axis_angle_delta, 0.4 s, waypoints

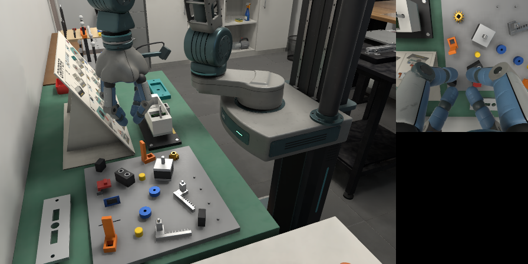R 475 100 1022, 0 0 -100, 71 70 -1, 25, tips 0 -22 158, 22 0 158, 0 22 157, -22 0 157. Base. Camera 545 741 1359, -30 -80 -53, -93 36 -1

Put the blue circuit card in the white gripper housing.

position: 6.7 9.7 -9.7; rotation: 0.77 -0.64 0.00 0.5; gripper: 2.5; thumb: 0.0 0.0 0.0; index: 0.0 0.0 0.0; middle: 0.0 0.0 0.0; ring: 0.0 0.0 0.0
base: 0.0 0.0 0.0
